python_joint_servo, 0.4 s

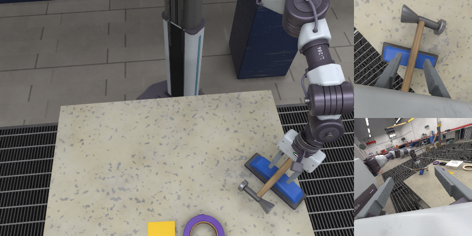R joints 63 38 -28 102 -64 42 -108, 467 -34 1419, -22 97 -7, 98 21 -5, 104. L joints 86 88 -108 50 -57 26 -127, 342 745 1061, 32 -4 -95, -12 -99 0, 53. Torso joints 917. Camera 757 706 1893, -38 -33 -87, -64 76 -1
right.servo_j([1.093, 0.658, -0.496, 1.778, -1.121, 0.736, -1.894])
right.gripper.move(0.104)
left.servo_j([1.509, 1.530, -1.890, 0.867, -1.001, 0.454, -2.222])
left.gripper.move(0.053)
torso.move(0.917)

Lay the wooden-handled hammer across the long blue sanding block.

right.servo_j([1.094, 0.657, -0.498, 1.776, -1.121, 0.735, -1.894])
left.servo_j([1.746, 1.587, -1.682, 0.801, -1.404, 0.211, -2.454])
left.gripper.move(0.101)
